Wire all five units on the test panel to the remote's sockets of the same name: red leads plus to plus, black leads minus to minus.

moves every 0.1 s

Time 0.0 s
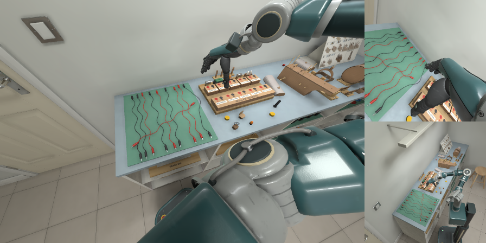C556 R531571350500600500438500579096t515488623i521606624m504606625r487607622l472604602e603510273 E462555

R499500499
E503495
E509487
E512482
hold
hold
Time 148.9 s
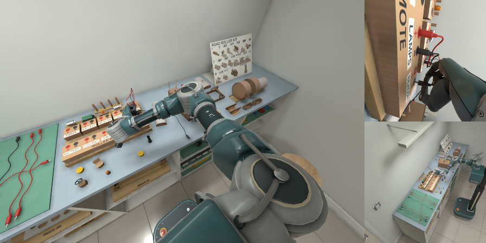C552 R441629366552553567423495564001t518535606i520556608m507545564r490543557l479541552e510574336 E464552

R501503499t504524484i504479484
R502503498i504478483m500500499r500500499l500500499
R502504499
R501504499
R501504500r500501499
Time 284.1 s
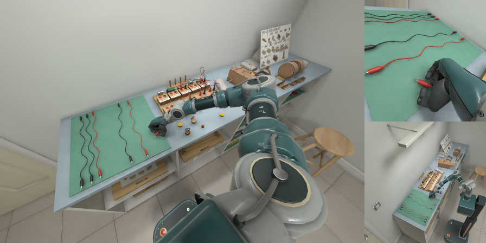C552 R465649344484594470411500546012t518528606i518566607m506544574r490540566l479539560e566567334 E464552

hold
hold
R500502498t499500501
hold
Rt500501501i500499500
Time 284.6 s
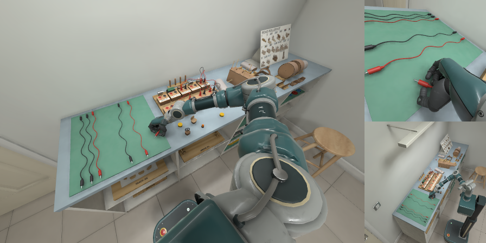C552 R464649344484594470411500546012t518528606i518566607m506544574r490540566l479539560e566567334 E464552

Rt499505501i500495501
Ri500495500
Rt500504500i501495500
Ri501495500
Ri501495500
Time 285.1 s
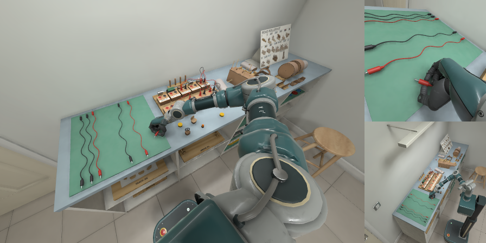C552 R464649344484594470411500546004t518532606i519559608m506544574r490540566l479539560e566567334 E464552

Rt499502500i500495500
R500502498t499503500i500495500
Rt500501499i500499499
Rt500504498i501497497m500500497r500500497l501501498
Rt500507497i501494496
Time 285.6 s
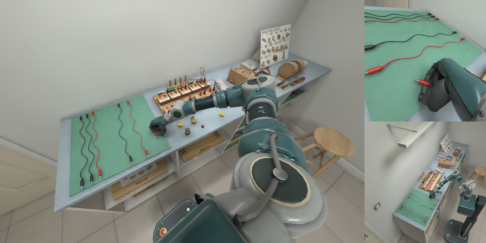C552 R464649344484594470411500546001t518534605i519557607m506544572r490540564l479539558e566567334 E464552

Rm500500497r500500497l501500497
Rt500506498i501493498m500500497r500500497l500500497
Rm500500497r500500497
Ri501493497m500500497r500500497l500500498
Rm500500497r500500497l500501498
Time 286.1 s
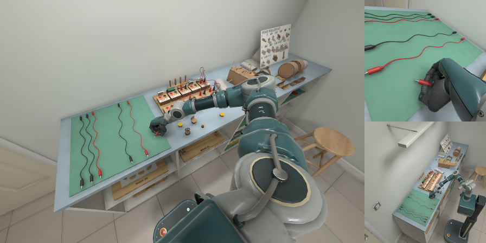C552 R464649344484594470411500546000t518535606i519556607m507544568r490540560l479540554e566567334 E464552

R501497498
R501490499t500506497m500500497r500501498l500501498
R501482501501500499500i501494497m500500497l500501498
R504478504503500498500t501503499i501496499r499501498
R509471510505501497500t500502500i500497499m500501499r499501499
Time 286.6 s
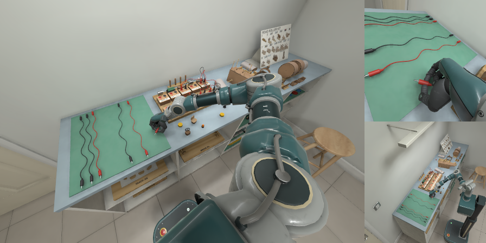C552 R466641346486595472411500546001t518534606i519557608m507544564r490541557l478541552e568564333 E464552

R513462516508500496500t500502499m500501500r499502500
R516455521510500495500t500503498i501496497
R516453522510500495500t500504498i501495497r500501500e516480493
R517453522510500494500t500505498i501494497
R517452523510500494500i501494497m500500499r500501499
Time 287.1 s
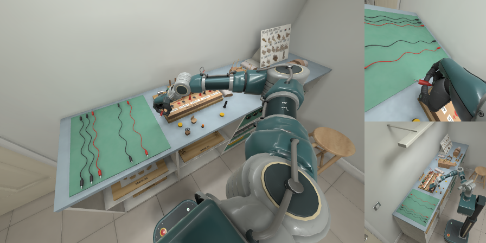C552 R475617359495599490411500546001t517534606i519556608m507545564r490542557l478541552e576555329 E464552

R517453523510500494500t501506497i501493496
R517453522510500494500
R517453523510500494500t501505498i501494497r500500499
R517453524510500494500t501503499i501496498l500501499
R519455525510500494500
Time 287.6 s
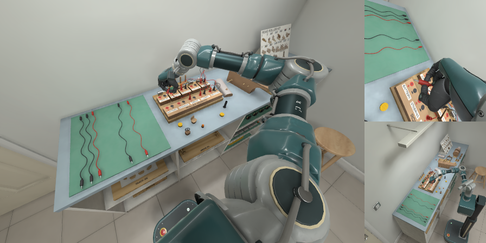C552 R485592373505600508411501547001t518534606i519556608m507545563r490543556l478542551e580549327 E464552

R520458527511500494500e503489497
R522461530511500495500t500502499i500497498l501500501e503490497
R523463532511500495500m500500501r500500501l501499501e502493498
R525466533511500494500m500500502e500492499
R526468534511500494500r500499501l500499501e499494500
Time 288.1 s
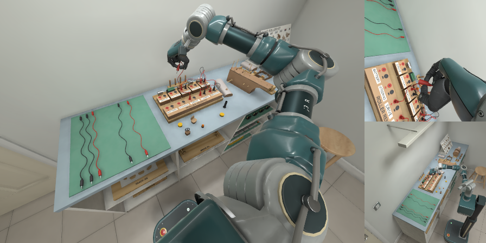C552 R498572391515595528411500546001t518534606i518557608m507545564r490543557l478541551e581544326 E464552

R524469536511500494500e496495502
R521470536511500493500i501496498r500500501e494493503
R503473533514500492500t500503498
R480479527516500492500t500504498i501495497m500500499r500501499
R459490517515500492500t500505498i501494497l500501499
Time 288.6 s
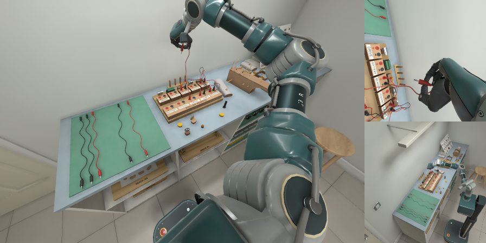C552 R500559410526583549412501547001t518534606i519557608m507545564r490543557l478541552e574540329 E464552

R447499506513501493500t501506497i501493496
R442507499512500494500m500500499
R443512497512500495500r500500499e462496513
R451524498511500495500e464500511
R460535498510500495500
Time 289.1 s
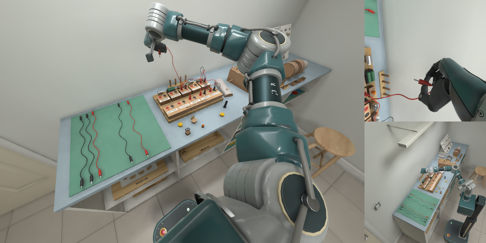C552 R473565412535568564412501548001t518535605i519556607m507545563r490543556l478542551e554536337 E464552

R473547498508500496500
R485553498506499497500t500504499i501495498
R493556498505499498500t500503499e493521504
R495556498505500498500t500502499i501497498l501500500
R495556497505500498500m500500501r500500501l501500501
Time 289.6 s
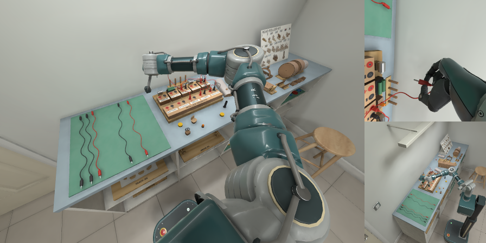C552 R466594412539559571412501548001t518534606i519557608m507545563r490543556l478542551e546547340 E464552

R495557497504500498500l501499501
R497555498504500498500m500500502
R497551498504500498500e485525501
R498540498503500499500e488519500
R498528498502499499500e490514500
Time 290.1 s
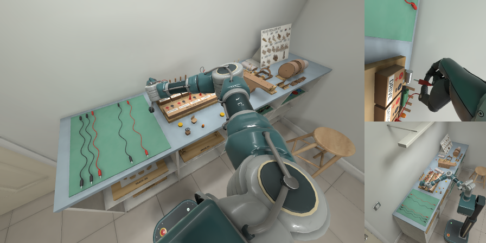C552 R465620412541553574412500548001t518534606i519557607m507545565r490543557l479541552e540560341 E464552

R500515499
hold
hold
R500505499505500501500
R500511499509500501500
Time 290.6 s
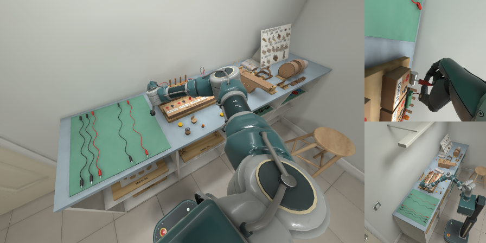C552 R464624412540550577412498547001t518534606i519557607m507545565r490543557l479541552e538563341 E464552

R500512499507500500500r500499501l500500501
R500507499503500500500i500496499
R500505498
R500504498
hold
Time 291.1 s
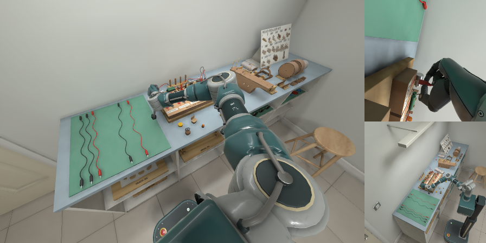C552 R465628412540546579412496547001t518534606i518557608m507545565r490542558l478541553e537567340 E464552

R500501499
R500500499
hold
hold
hold
R500501499t501503499i501495497
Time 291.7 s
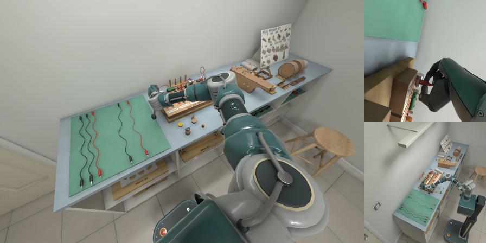C552 R465628412540546579412496547001t518534606i518557608m507545565r490542558l478541553e537567340 E464552

R500502499t501506497i502492495
R500503498t501511495i502488493
R500503498t502513493i503486492m500500499r500501499l500500499
R501504498t502515492i500485490m500500498r500501498l500501499
R503505497t503517490i500483487l500501499
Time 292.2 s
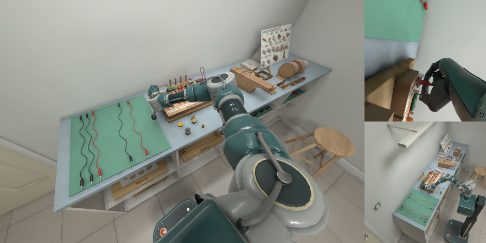C552 R465629412540546579412495547000t517536605i519556607m507545564r490543557l478542552e537568340 E464552

R503505498t504519489i503481486
R502505499t505520488i505479485
R502504499t504520488
R503505497l501500499
R502506496
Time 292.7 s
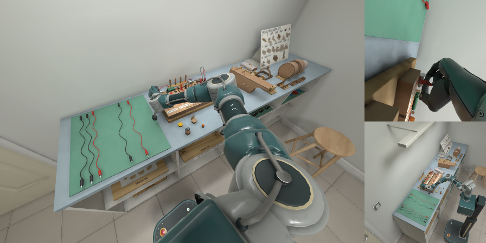C552 R465630412540546579412495547000t517537604i519556607m507545563r490543556l478542551e537569340 E464552

R501507496
R501508496
R500509497
R500510498
R501510499
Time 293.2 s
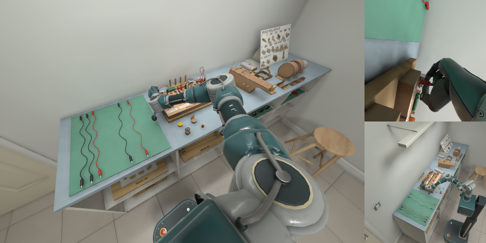C552 R464631413540546579412495547000t516537604i519556607m507545563r490543556l479542551e536569341 E464552

R503511499
R504511498
R503508497
R502507496
R501503497
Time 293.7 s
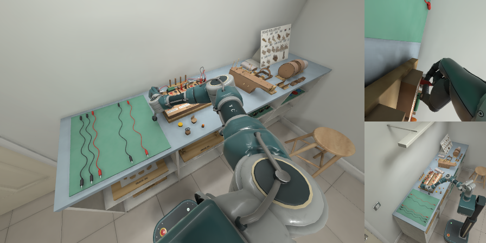C552 R465632413540546579412495547000t516537604i519556607m507545563r490543556l479542551e536570340 E464552

R500499497
R500498498
hold
hold
R500500498t502510495i502488493
Rt499500500i500499500
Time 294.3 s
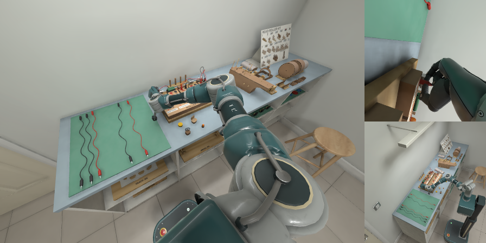C552 R465631412540546579412496547000t518536605i520556608m507545563r490543556l479542551e537569340 E464552

R500500497t500499500i499500500
R500498497t500499499i498501499
R499490497t500498500i499501499e500493501
R499481497t500497500i500501499e501488502
R498472495t500492502i499507499m500499504r500499502l500499503
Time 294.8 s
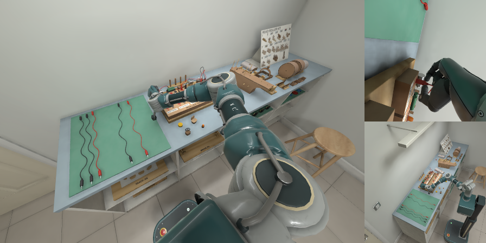C552 R465628411540546579412496547004t517533605i518559608m507545563r490543556l479542551e537567340 E464552

R498468493499500500500t500494502m500500506r500498506
R496463488493497500500t500497501i499505500m500500506r500499505l501498506
R494462481487494500500m500500506l500499504
R492470472484493500500m500499505r500500502l500500503
R490482465483492499500l500500502e509479500
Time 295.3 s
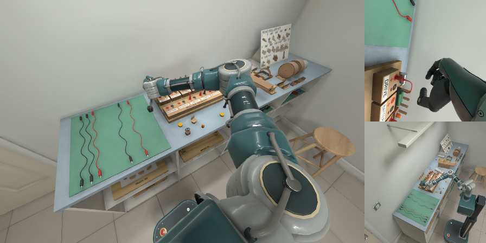C552 R462611403534559573409503541012t517528607i517566607m507544572r490541562l478540557e544556341 E464552

R488491461482492499500r500500502
R488494460482492499500r500500502l500500501
R488497459482492499500l500500501
R488497458482492499500r500500502
R487498458482493500500r500499501
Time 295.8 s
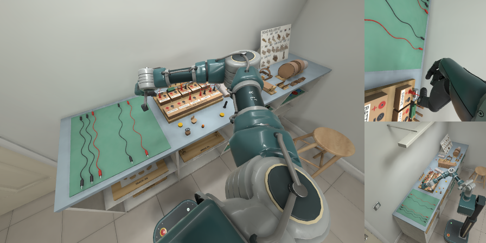C552 R455610381526579555404515523012t517528607i517566607m507543574r490541565l478540559e546550340 E464552

R487498458482493500500l501499501e497492500
R487499459482492499500r500499501
R487499459482492499500
R487499458482492499500
R487499458482492500500
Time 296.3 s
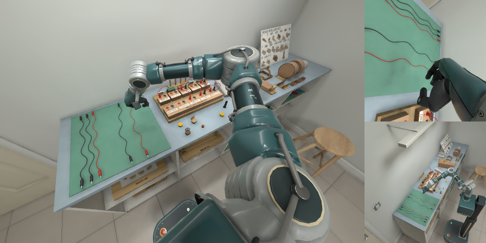C552 R448609358520593530402520503012t517528607i517566607m507543574r491540566l479539560e543547341 E464552

R487499459482492500500
R487499459482492499500
R487500459482493499500
R487502460482493499500e486508501
R488506463482492500500
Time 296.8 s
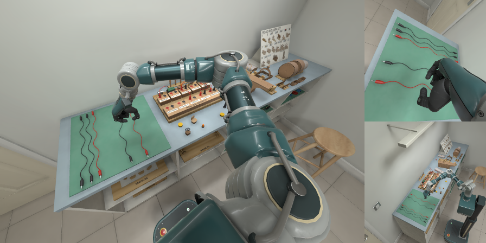C552 R441609336519598500403519482012t517528607i517566607m507543574r491540566l479539560e536551341 E464552

R489511467483492500500
R491518471483492499500
R492523475482492499500
R493530481482492500500
R495537486483492500500
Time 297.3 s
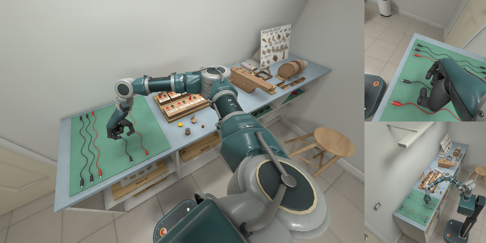C552 R436620321522593472408510462012t517528607i517566607m507543574r491540566l479539560e528564341 E464552

R496541488483492499500e479535492
R496542489484493499500e478533490
R496534492489495500500
R498525495494498500500
R500513498
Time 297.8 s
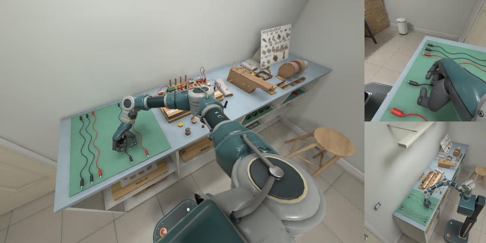C552 R435639316527584453413500451012t517528607i517566607m507543574r491540566l479539560e519579336 E464552

R501504499500500500500
hold
hold
R501503493500499500500
R502507486
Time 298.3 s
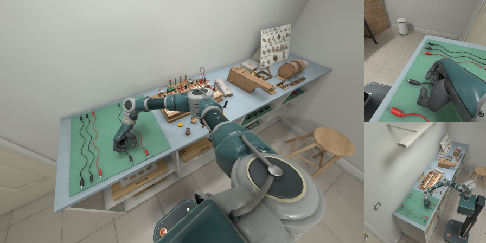C552 R435640315527584453413500451012t517528607i517566607m507543574r491540566l479539560e519581336 E464552

R503511482500498500500
R504512482
R503511486
R501510492
R500510496
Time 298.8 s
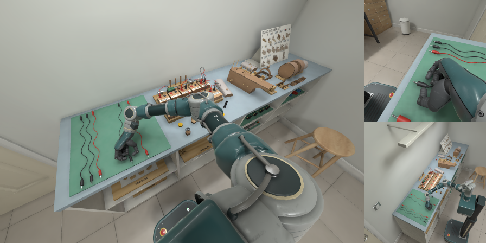C552 R437646308528584453414500449012t517528607i517566607m507543574r491540566l479539560e520584335 E464552

R500510497
hold
hold
hold
Rt500504500i501496500
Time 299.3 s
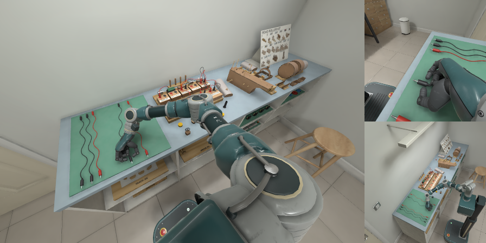C552 R436648308527584453414500449012t518528606i517566607m507543574r490540566l479539560e519585334 E464552

Rt500505500
R501503498i500495500
Ri500496500
R501503498500499499500i500496500
Rt499502500i500496500
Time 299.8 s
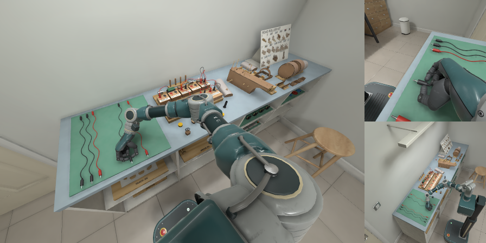C552 R436648308527584453414500449004t518533606i518560607m507543574r490540566l479539560e519585334 E464552

Rt499503500i500496500
Rt499503500i500496500
Rt499501499i500498499r500501500
Rt500504498i501495498m500500498r500501498l500500498
Rt500508496i501493496m500500497r500500497l500500497
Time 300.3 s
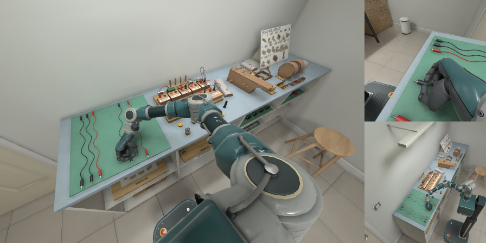C552 R436648308527584454414500449001t518534606i519557607m507543573r490540565l479539559e519585334 E464552

Rm500500497r500500497l501500497
Ri501493497m500500497r500500497l501500497
Rm500500497r500500497
Rm500500497r500500497l500500498
Rm500500497r500500497l500500498
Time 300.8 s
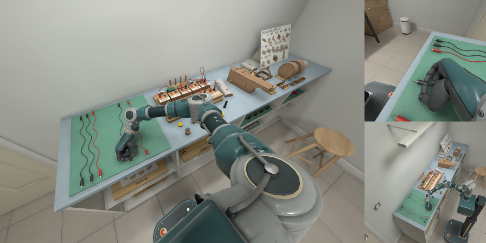C552 R436648308528584453414500449000t518535605i519556607m507543568r491540561l479539555e519585334 E464552

hold
R501501499m500500497r500501497l500501498
R501498499
R501493498e501495502
R501486497t500507497m500501499r499501499l500501499e503490504
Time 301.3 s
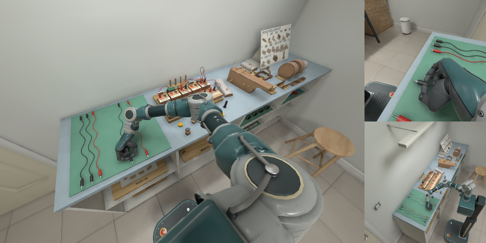C552 R437646307528584453414500449000t518535606i519556608m507543564r491541557l479540552e520585334 E464552

R501476496502501501500t500505498i501496498m500501499r499501499e507484507
R502462495506503502500t500503499r499501499
R502449494509505503500m500501501r500501500l500501500
R502445493511505503500t501504498
R502445493511505503500t501505498e516463508
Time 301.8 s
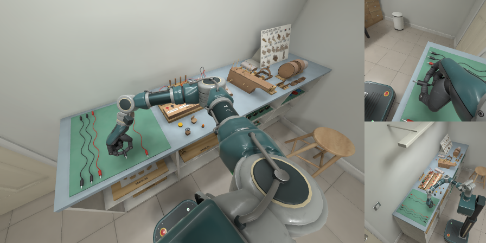C552 R437623305521591464411503455001t518534606i519556608m507545564r490542557l478541552e527571340 E464552

R502445493511505503500t501506497i501495497m500500499e513462506
R502446492510505503500t501507497i501494497r500501499e511463504
R502447492510505504500t501508497i501493497e510464503
R502446492511505504500t501508496i501492496l500500499e506463500
R502446492511505503500e504463498
